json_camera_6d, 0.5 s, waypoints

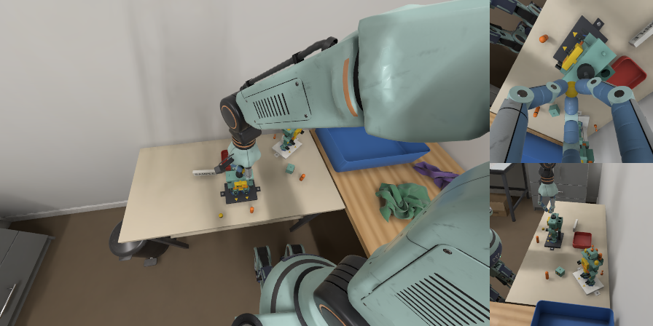R -1 24 547, 0 53 85, -27 -81 51, 12, tips 0 -14 146, 12 7 146, -12 7 146. Base. Camera 705, 0 -53 -85
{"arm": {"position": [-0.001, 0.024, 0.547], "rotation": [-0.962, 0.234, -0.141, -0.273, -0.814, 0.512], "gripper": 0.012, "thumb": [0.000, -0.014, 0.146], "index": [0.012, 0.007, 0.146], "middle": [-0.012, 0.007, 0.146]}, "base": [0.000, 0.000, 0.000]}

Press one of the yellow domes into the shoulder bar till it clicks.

{"arm": {"position": [-0.060, 0.031, 0.577], "rotation": [-0.929, 0.310, -0.200, -0.369, -0.788, 0.492], "gripper": 0.000, "thumb": [0.000, -0.005, 0.142], "index": [0.003, 0.001, 0.141], "middle": [-0.002, 0.001, 0.141]}, "base": [0.000, 0.000, 0.000]}
